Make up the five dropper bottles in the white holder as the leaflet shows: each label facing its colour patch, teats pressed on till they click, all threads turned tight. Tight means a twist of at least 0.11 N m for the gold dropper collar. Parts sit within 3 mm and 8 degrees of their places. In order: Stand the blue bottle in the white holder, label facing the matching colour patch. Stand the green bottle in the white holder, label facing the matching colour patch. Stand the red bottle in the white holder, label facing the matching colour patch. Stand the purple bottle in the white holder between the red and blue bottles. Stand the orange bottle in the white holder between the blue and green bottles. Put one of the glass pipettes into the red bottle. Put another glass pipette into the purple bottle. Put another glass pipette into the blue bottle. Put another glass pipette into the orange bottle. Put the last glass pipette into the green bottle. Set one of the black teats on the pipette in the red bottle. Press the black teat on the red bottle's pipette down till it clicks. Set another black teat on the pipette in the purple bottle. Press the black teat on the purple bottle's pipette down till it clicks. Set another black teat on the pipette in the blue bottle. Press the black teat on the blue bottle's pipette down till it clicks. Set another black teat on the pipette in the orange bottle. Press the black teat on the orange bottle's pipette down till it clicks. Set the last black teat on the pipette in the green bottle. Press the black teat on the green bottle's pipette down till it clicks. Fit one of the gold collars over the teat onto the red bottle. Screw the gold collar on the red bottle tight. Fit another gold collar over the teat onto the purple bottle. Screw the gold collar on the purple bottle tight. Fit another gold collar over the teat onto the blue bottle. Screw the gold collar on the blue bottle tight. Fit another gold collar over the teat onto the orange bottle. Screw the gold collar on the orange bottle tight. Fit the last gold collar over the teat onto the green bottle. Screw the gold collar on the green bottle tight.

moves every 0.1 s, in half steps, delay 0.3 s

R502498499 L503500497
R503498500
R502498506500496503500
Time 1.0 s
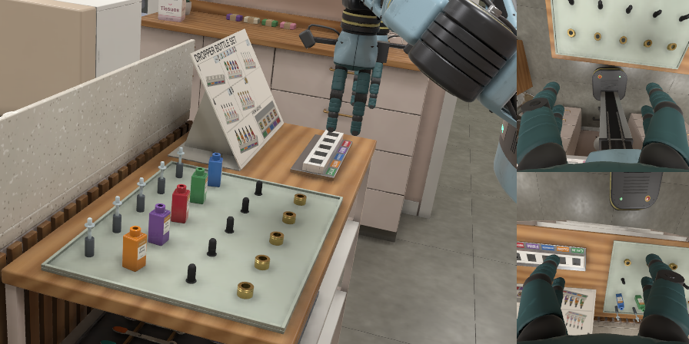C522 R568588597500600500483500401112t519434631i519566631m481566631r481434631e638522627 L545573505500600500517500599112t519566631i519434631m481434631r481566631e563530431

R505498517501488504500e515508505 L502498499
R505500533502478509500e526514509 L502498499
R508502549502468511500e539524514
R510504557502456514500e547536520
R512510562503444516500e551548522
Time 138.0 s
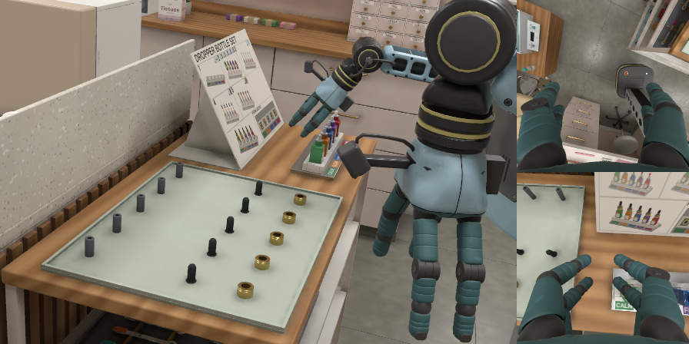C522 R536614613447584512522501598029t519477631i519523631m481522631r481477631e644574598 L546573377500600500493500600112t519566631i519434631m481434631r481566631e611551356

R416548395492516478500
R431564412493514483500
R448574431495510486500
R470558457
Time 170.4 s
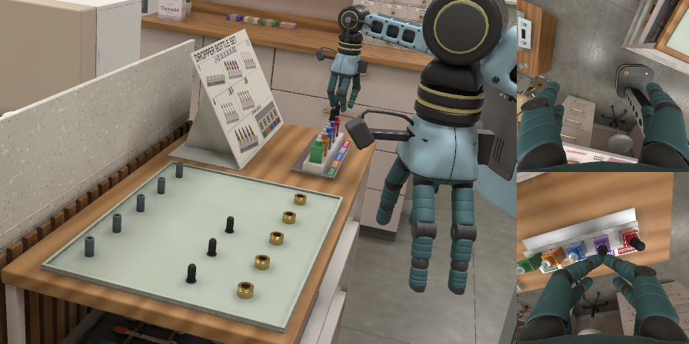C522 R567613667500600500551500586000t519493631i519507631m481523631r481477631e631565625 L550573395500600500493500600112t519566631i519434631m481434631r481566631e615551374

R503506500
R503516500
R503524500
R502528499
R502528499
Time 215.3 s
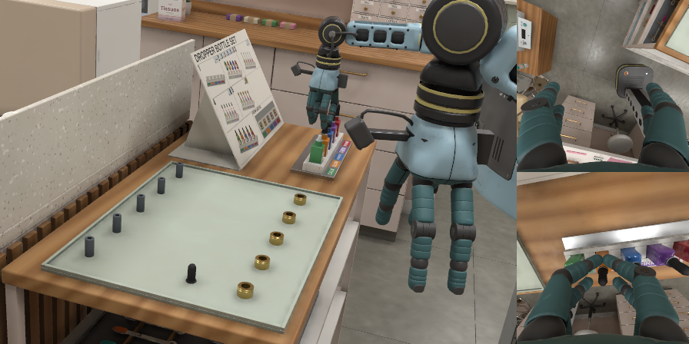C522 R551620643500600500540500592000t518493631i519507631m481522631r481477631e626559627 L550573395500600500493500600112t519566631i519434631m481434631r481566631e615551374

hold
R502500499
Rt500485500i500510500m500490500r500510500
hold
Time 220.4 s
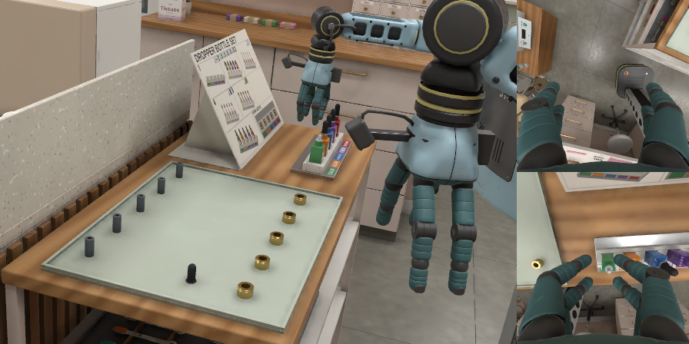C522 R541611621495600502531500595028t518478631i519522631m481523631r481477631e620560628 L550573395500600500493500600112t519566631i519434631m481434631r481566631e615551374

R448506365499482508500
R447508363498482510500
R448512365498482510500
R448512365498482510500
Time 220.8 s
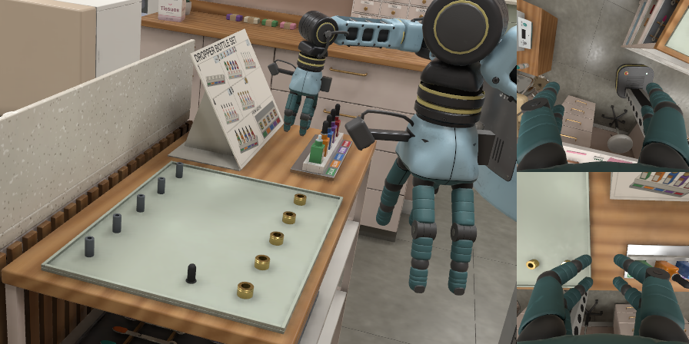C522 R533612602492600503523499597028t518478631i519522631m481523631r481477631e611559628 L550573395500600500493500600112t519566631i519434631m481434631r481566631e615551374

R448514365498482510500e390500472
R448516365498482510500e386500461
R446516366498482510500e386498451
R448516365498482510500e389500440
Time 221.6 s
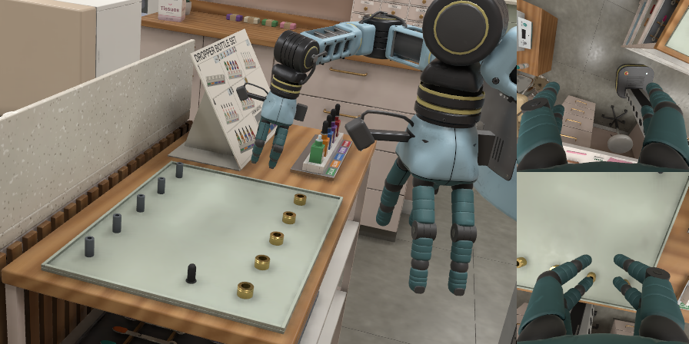C522 R514616556482598499503501600028t518478631i519522631m481523631r481477631e572559616 L550573395500600500493500600112t519566631i519434631m481434631r481566631e615551374

R448516368499484511500
R448516368498484513500
R446516366498484513500
R448514365496482511500e441506384
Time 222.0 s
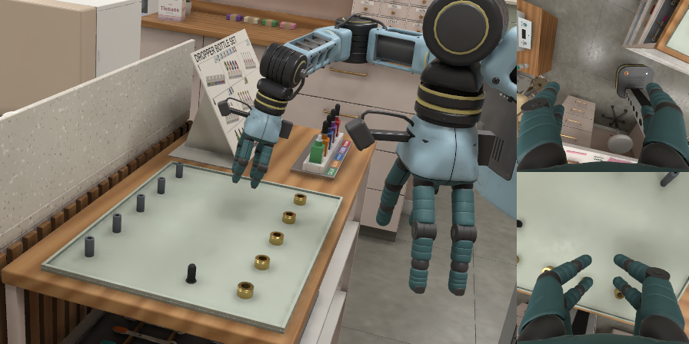C522 R505619535478597497493501600028t518478631i519522631m481523631r481477631e557561602 L550573395500600500493500600112t519566631i519434631m481434631r481566631e615551374

R448514368498482510500
R448514368498482510500
R448514368498482513500
R450518371498482513500
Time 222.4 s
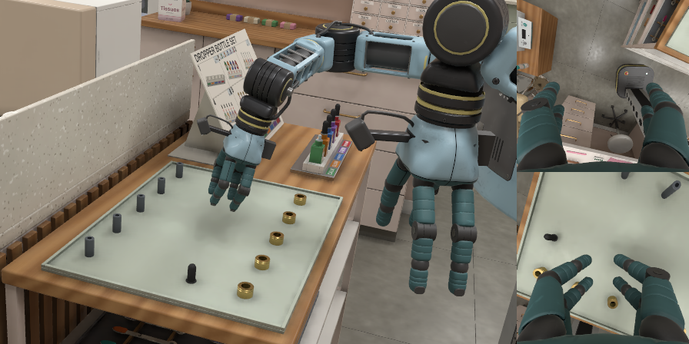C522 R496621513473596494484501599028t518478631i519522631m481523631r481477631e546562584 L550573395500600500493500600112t519566631i519434631m481434631r481566631e615551374

R458534388498484510500
R466548413498488510500
R479542446
hold
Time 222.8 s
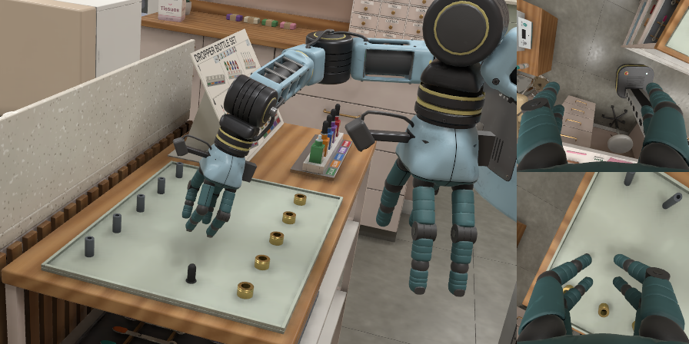C522 R488625492470595491474501597028t518478631i519522631m481523631r481477631e542565563 L550573395500600500493500600112t519566631i519434631m481434631r481566631e615551374

hold
hold
hold
R501500502
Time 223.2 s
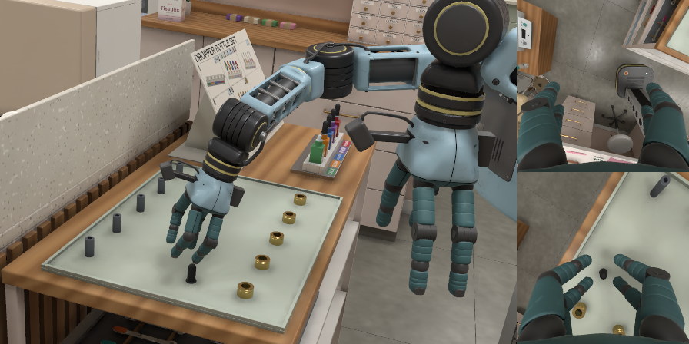C522 R485630485468594490472500596028t518478631i519522631m481523631r481477631e543568556 L550573395500600500493500600112t519566631i519434631m481434631r481566631e615551374

R501510502
R501530502
R501546502
R503556503
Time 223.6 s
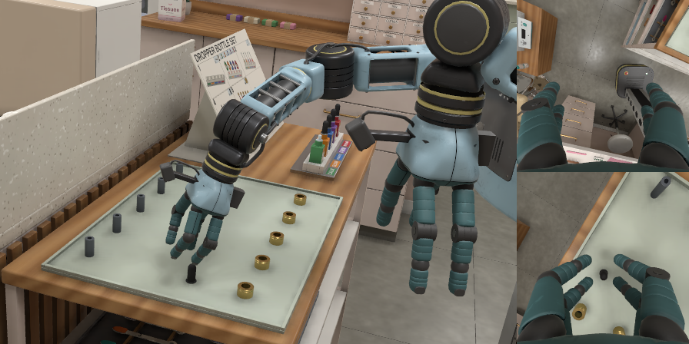C522 R485630485467594490471500596028t518478631i519522631m481523631r481477631e543568556 L550573395500600500493500600112t519566631i519434631m481434631r481566631e615551374

R503548503
R503532503
hold
hold
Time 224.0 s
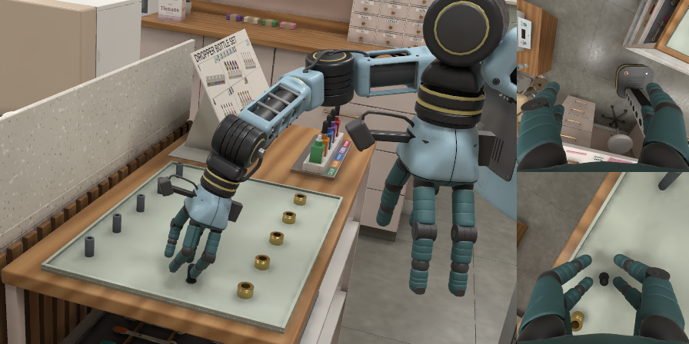C522 R485639485467594490471500596028t518478631i519522631m481523631r481477631e543572554 L550573395500600500493500600112t519566631i519434631m481434631r481566631e615551374

hold
hold
hold
hold
R504498505
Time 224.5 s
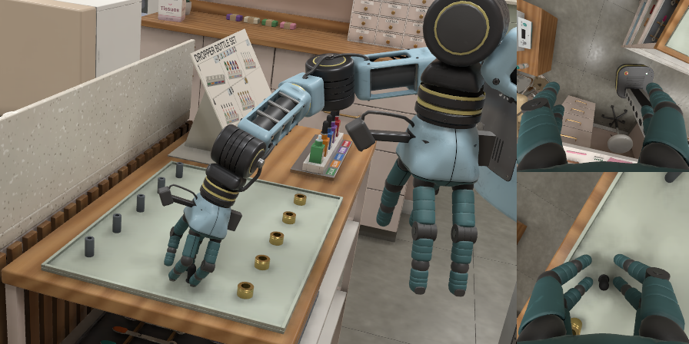C522 R485640485467594490471500596028t518478631i519522631m481523631r481477631e543573554 L550573395500600500493500600112t519566631i519434631m481434631r481566631e615551374

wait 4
Rm500497501r500503501
hold
Rm500497501r500503501
Rm500496501r500503501
Rm500496501r500504501
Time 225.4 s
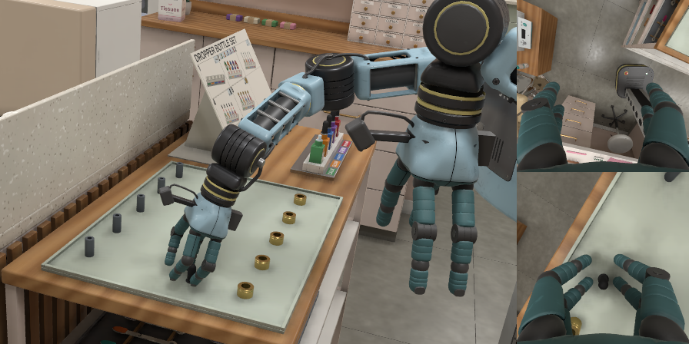C522 R485640485467594490471500596028t518478631i519522631m481522632r481478631e543572555 L550573395500600500493500600112t519566631i519434631m481434631r481566631e615551374

Rm500495500r500504500
Rm500494499r500505500
Rm500493499r500506499
Rm500494499r500506499
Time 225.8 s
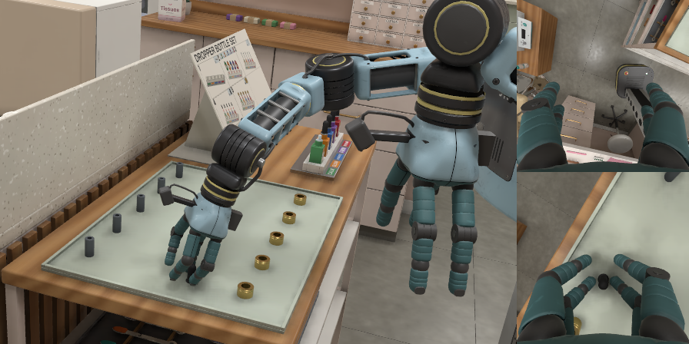C522 R485640485467594490471500596028t518478631i519522631m481518633r481482633e543572555 L550573395500600500493500600112t519566631i519434631m481434631r481566631e615551374

Rm500494499r500506499
Rm500493498r500506499
Rm500492497
Rm500492497r500506498
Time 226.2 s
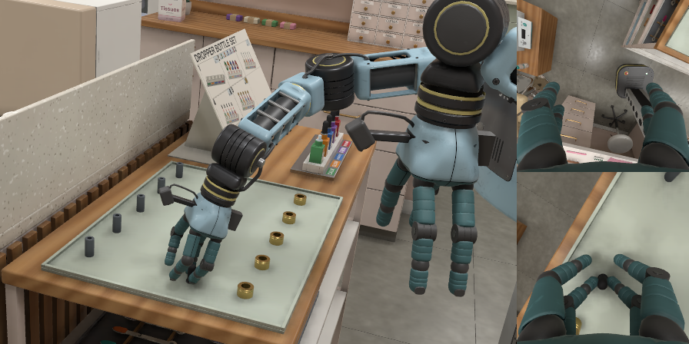C522 R485640485467594490471500596028t518478631i519522631m481513633r481486633e543572555 L550573395500600500493500600112t519566631i519434631m481434631r481566631e615551374

Rm500492497
R503484503m500492497
R503456503
R503444503
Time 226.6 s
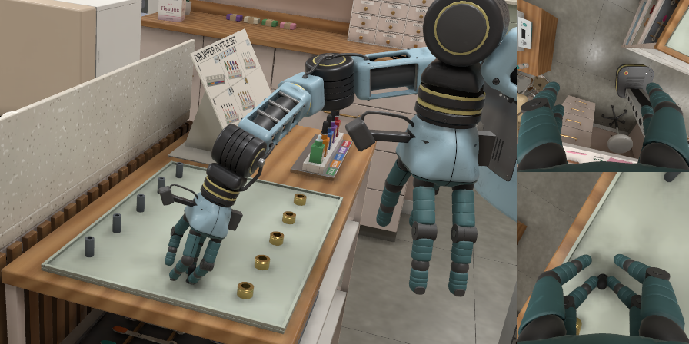C522 R485640485467594490471500596028t518478631i519522631m481512632r481486633e543572555 L550573395500600500493500600112t519566631i519434631m481434631r481566631e615551374

R503456503
hold
hold
hold
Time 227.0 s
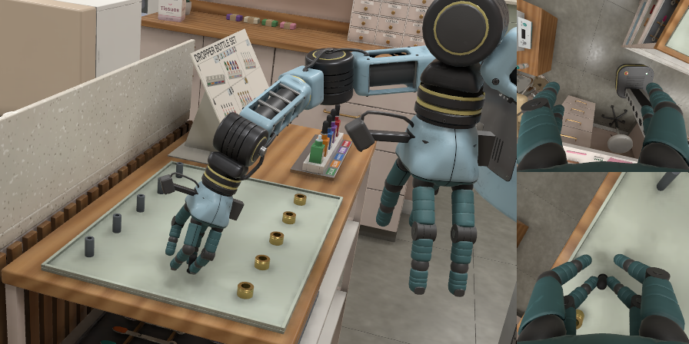C522 R485634486467594490471500596028t518478631i519522631m481512632r481486633e543569556 L550573395500600500493500600112t519566631i519434631m481434631r481566631e615551374

hold
R516492534500504500500
R531486566500508500500
R544480599500512500500
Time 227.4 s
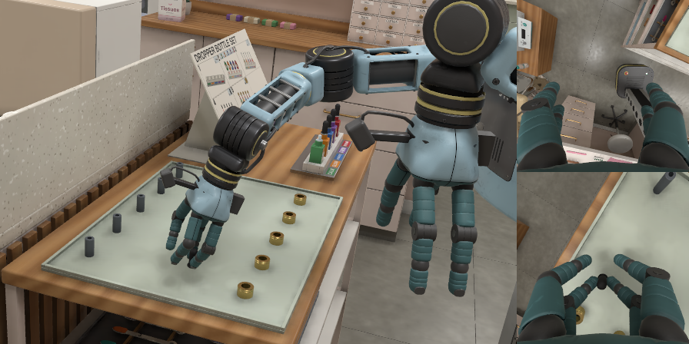C522 R485633486467594490471500596028t518478631i519522631m481512632r481486633e543569556 L550573395500600500493500600112t519566631i519434631m481434631r481566631e615551374

R552478620499514498500
R558476630499516498500
R559476634500518497500
R561476633502518499500
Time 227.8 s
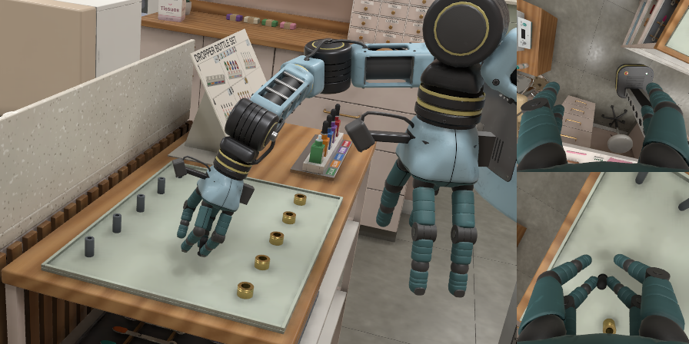C522 R490630498466594491477501597028t518478631i519522631m481512632r481486633e543567571 L550573395500600500493500600112t519566631i519434631m481434631r481566631e615551374

R562474634503518497500
R561474636502518499500
R561474636500518497500
R561476636500518497500
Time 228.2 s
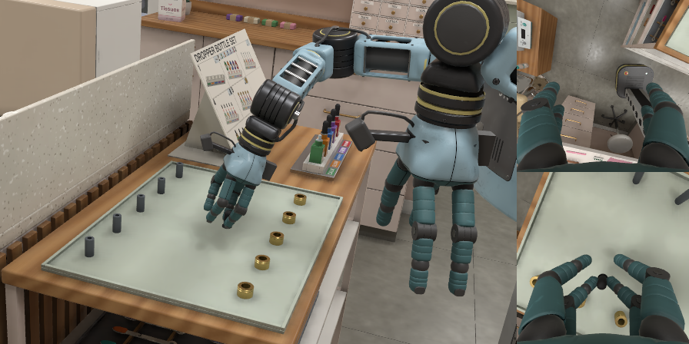C522 R500626519465594494486501599028t518478631i519522631m481512632r481486633e550564592 L550573395500600500493500600112t519566631i519434631m481434631r481566631e615551374

R561476636500518497500
R559474634503518497500
R561474633503518497500
R561474633502518499500
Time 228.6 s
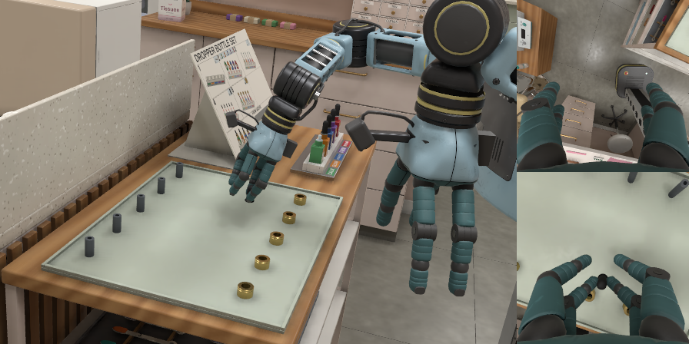C522 R509622541465594497495501600028t518478631i519522631m481512632r481486633e564562610 L550573395500600500493500600112t519566631i519434631m481434631r481566631e615551374

R561474633502518499500
R561474633502518499500
R561474633502518499500
R561474633502518499500
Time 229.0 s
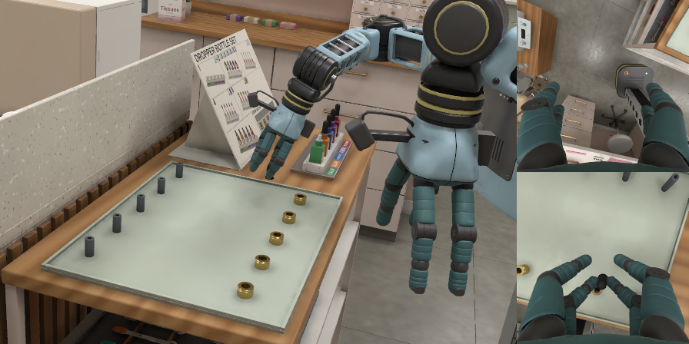C522 R518618562465594501505501600028t518478631i519522631m481512632r481486633e583561623 L550573395500600500493500600112t519566631i519434631m481434631r481566631e615551374

R561476633502518499500e644500515
R562478634500518497500e640506502 Le497500500
R561480636500520497500e635510493
R562484634502518499500e626510483
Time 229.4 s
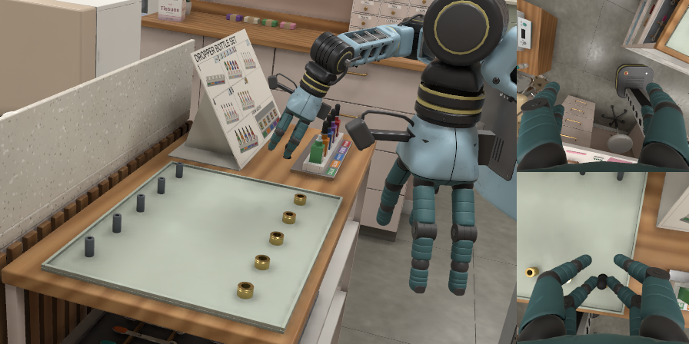C522 R528614583465594504515501599028t518478631i519522631m481512632r481486633e607560628 L550573395500600500493500600112t519566631i519434631m481434631r481566631e615551374

R562488634502518499500e615508476
R562492634502516499500e603510471
R561496633502516499500
R556512618502516499500
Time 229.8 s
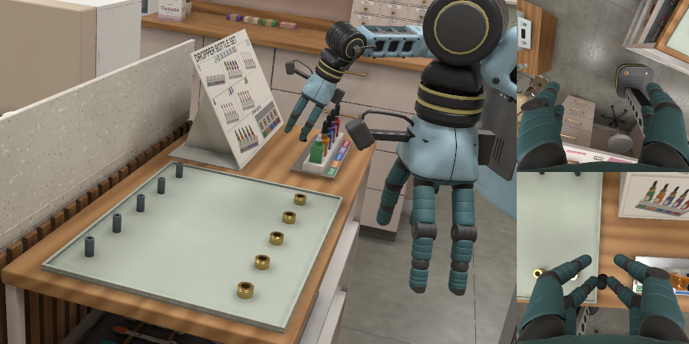C522 R537611605466594508524501597028t518478631i519522631m481512632r481486633e628561626 L550573395500600500493500600112t519566631i519434631m481434631r481566631e615551374

R547528599502514499500
R533528565
hold
hold
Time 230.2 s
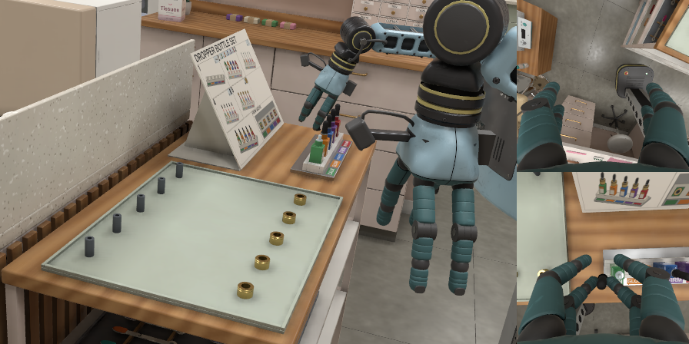C522 R546613624468594510532501595028t518478631i519522631m481512632r481486633e640562622 L550573395500600500493500600112t519566631i519434631m481434631r481566631e615551374

hold
R501500502
hold
R501502502m500493498
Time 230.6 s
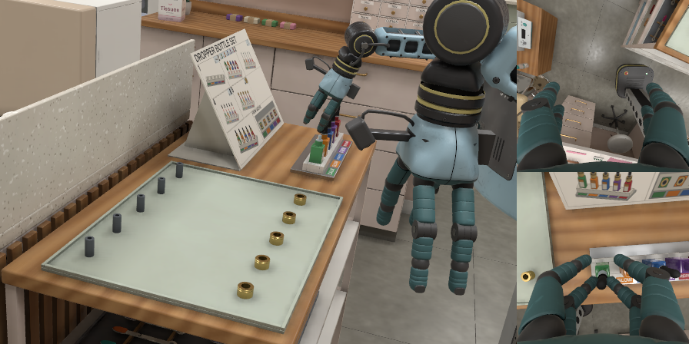C522 R548615628468594511534500594028t518478631i519522631m481512632r481486633e642561621 L550573395500600500493500600112t519566631i519434631m481434631r481566631e615551374

R500506500m500489497
R500510500m500486495
R500512500m500483493
R502514499m500483492
R503518500m500484492
R503518500
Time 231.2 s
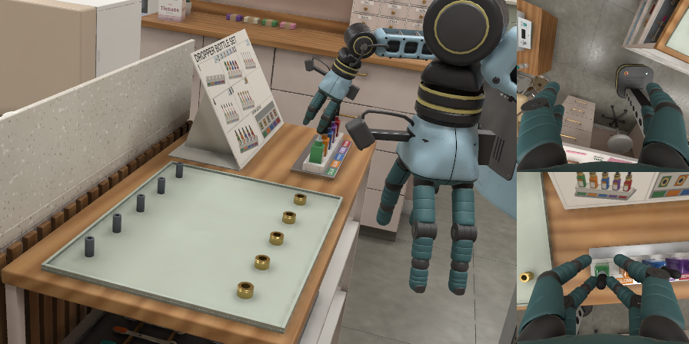C522 R548616629468594511534500594028t518478631i519522631m481510632r481485633e642561621 L550573395500600500493500600112t519566631i519434631m481434631r481566631e615551374

hold
hold
hold
hold
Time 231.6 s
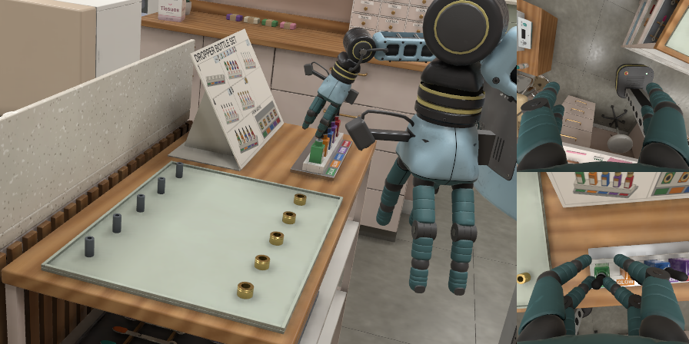C522 R548618629468594512534500594028t518478631i519522631m481506631r481481634e642561621 L550573395500600500493500600112t519566631i519434631m481434631r481566631e615551374

R502504506484500506500e510516494
R505504512470500511500
R506504516459500514500
R506504516458500516500
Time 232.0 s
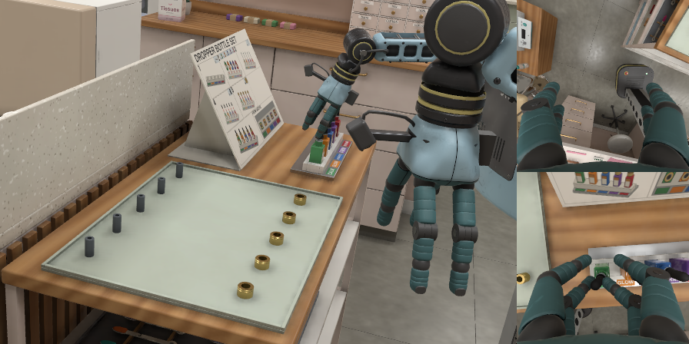C522 R548619629468594511534500594028t518478631i519522631m481505630r481481634e642561621 L550573395500600500493500600112t519566631i519434631m481434631r481566631e615551374

R504502510469500514500
R502500506
R501498502493500504500
hold
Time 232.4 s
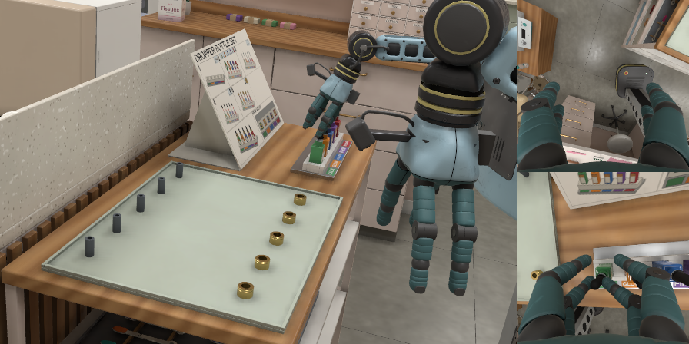C522 R549620630462592492533522592028t518478631i519522631m481505630r481480634e645565619 L550573395500600500493500600112t519566631i519434631m481434631r481566631e615551374

hold
hold
Rt500516500i500489500m500510501r500497500
Rm500508499r500496500
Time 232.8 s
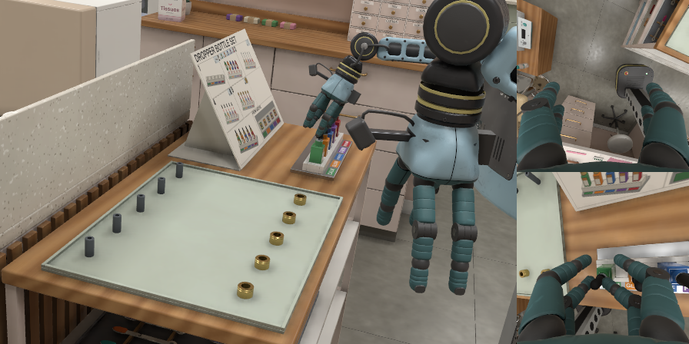C522 R548619631459590487533528590028t518478631i519522631m481505630r481480634e645566619 L550573395500600500493500600112t519566631i519434631m481434631r481566631e615551374

Ri500489500m500508499r500495500
Ri500490498m500509499r500497499
Rm500512501r500500498
Ri500495499m500509502
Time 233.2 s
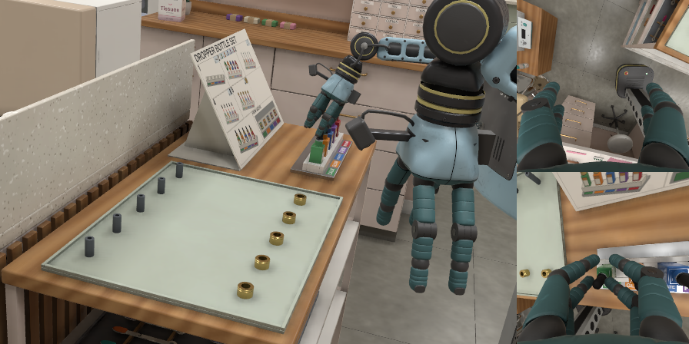C522 R548619631459590487533528590005t518492631i519513631m481512629r481477634e645566619 L550573395500600500493500600112t519566631i519434631m481434631r481566631e615551374

Ri500498500r500501498
hold
hold
hold
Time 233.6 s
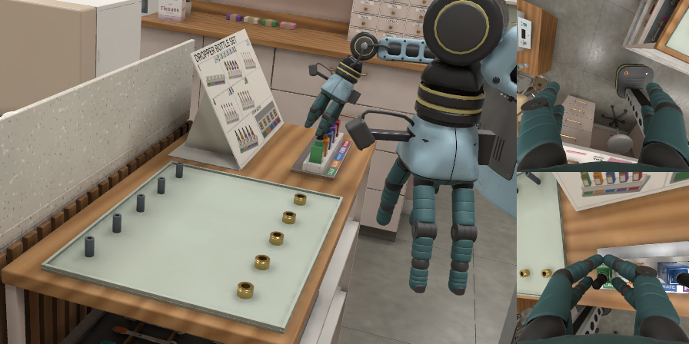C522 R548619631459590487533528590000t518493631i519508630m481522631r481477632e645565619 L550573395500600500493500600112t519566631i519434631m481434631r481566631e615551374

hold
R502500499
R500500497
hold
R502500499
hold
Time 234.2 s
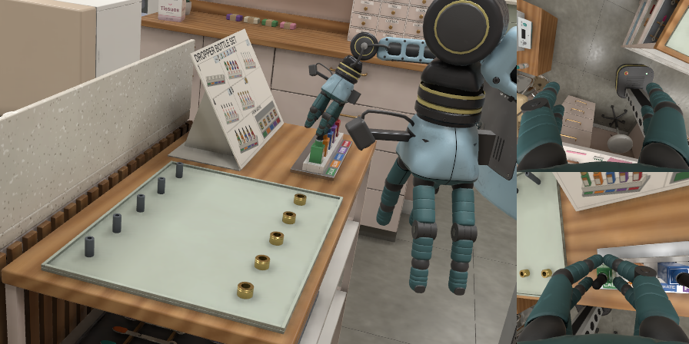C522 R548620631459590487533528590000t518493631i519508631m481523631r481478631e645565619 L550573395500600500493500600112t519566631i519434631m481434631r481566631e615551374

hold
R499496496515500492500
R496494490527500485500
R494492484537498478500e470474518
R498488483539498474500e466478519
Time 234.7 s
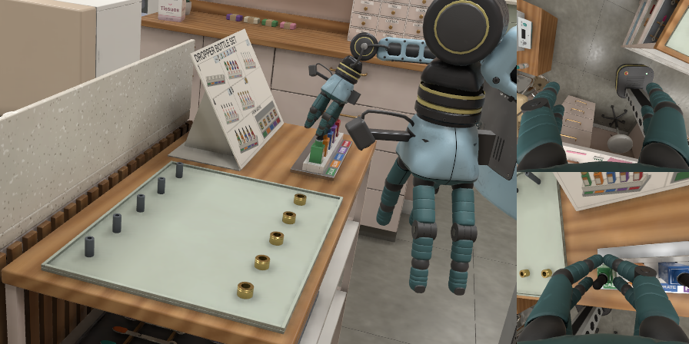C522 R548620630460591488533526591000t518493631i519508631m481523631r481478631e645565619 L550573395500600500493500600112t519566631i519434631m481434631r481566631e615551374

R511482482525498468500
R528476483508498461500
R539474484493500456500
R543474486486500454500
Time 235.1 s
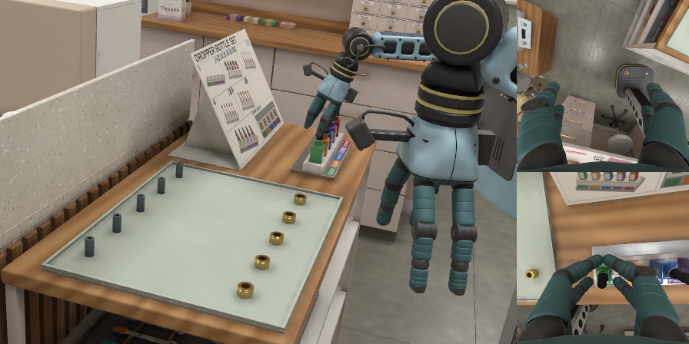C522 R548618628473596506534504594000t518493631i519508631m481523631r481477631e639561622 L550573395500600500493500600112t519566631i519434631m481434631r481566631e615551374

R532480488488500465500
hold
R510494496
hold
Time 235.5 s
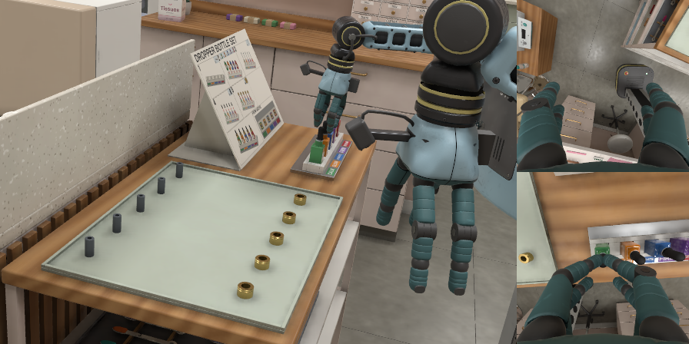C522 R555614626496600502534500594000t518493631i519508631m481523631r481477631e633559624 L550573395500600500493500600112t519566631i519434631m481434631r481566631e615551374

hold
hold
R503506500
R503514500
R503522500
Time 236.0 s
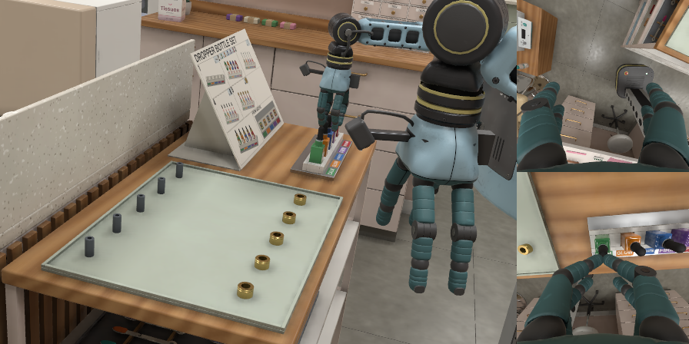C522 R556614625500600500534500594000t518493631i519508631m481523631r481477631e632559625 L550573395500600500493500600112t519566631i519434631m481434631r481566631e615551374

R503528500
R503530500
R504532502i500497499e501506502
R503532503t500499500i500496499
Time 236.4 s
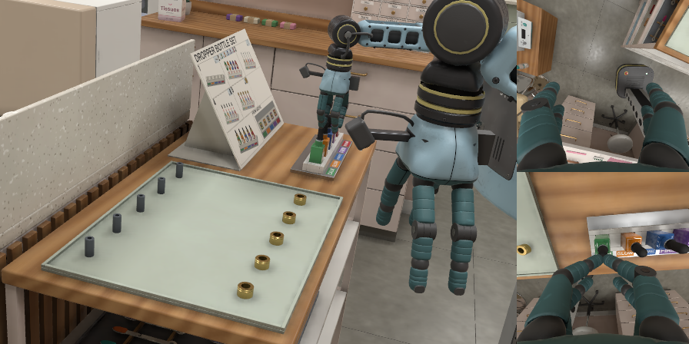C522 R556616625500600500534500594000t518493631i519508631m481523631r481477631e632558625 L550573395500600500493500600112t519566631i519434631m481434631r481566631e615551374

R501524504i500495499
R503504503i500493500
R500482503t501498502i500492500
R494476505t501499503
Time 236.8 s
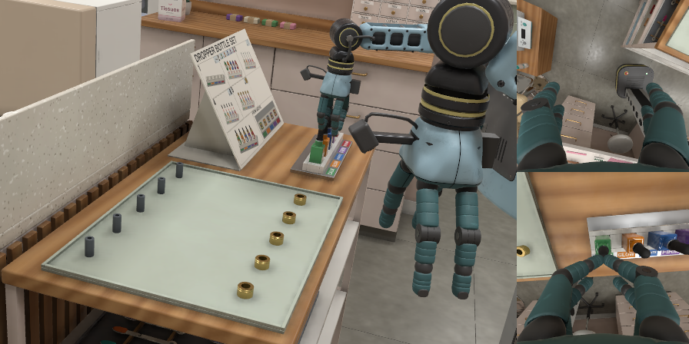C522 R556617625498600501534500594000t519494630i519508630m481523631r481477631e633559625 L550573394500600500493500600112t519566631i519434631m481434631r481566631e615551374

R484476506t500502500i500501500
R474486510
R465500512i500502499
R462518515
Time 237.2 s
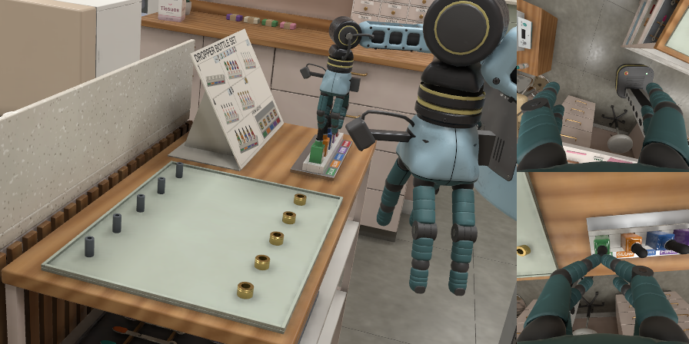C522 R556615626499600500534500594000t519491632i519504631m481523631r481477631e633559625 L550573395500600500493500600112t519566631i519434631m481434631r481566631e615551374

R464532513
R475540508
R487540506
R496530501
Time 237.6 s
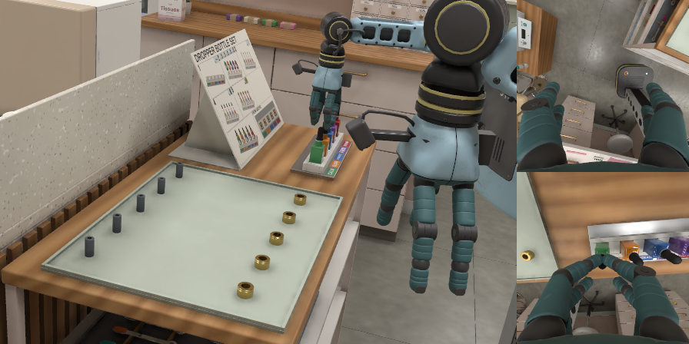C522 R550615628500600500534500594000t519493631i519507631m481523631r481477631e625559627 L550573395500600500493500600112t519566631i519434631m481434631r481566631e615551374

hold
hold
hold
hold
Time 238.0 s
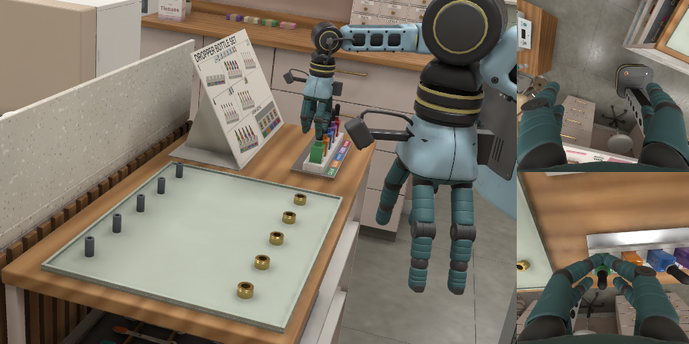C522 R547621629500600500534500594000t519493631i519507630m481523631r481477631e623558627 L550573395500600500493500600112t519566631i519434631m481434631r481566631e615551374

Rt500489500i500510501m500493500r500507500
Rt500485500i500510500m500490500r500510500
Rt500486500i500511500
R503498500i500510500m500494500
hold
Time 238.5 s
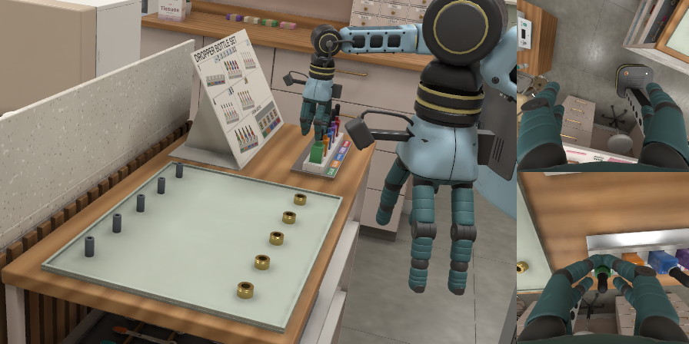C522 R547622629500600500534500594001t519491631i519508631m481522631r481478631e623558627 L550573395500600500493500600112t519566631i519434631m481434631r481566631e615551374

Rm500497499r500503499
Rm500496499r500504498
Rm500494499r500506498
Rm500493498r500507497
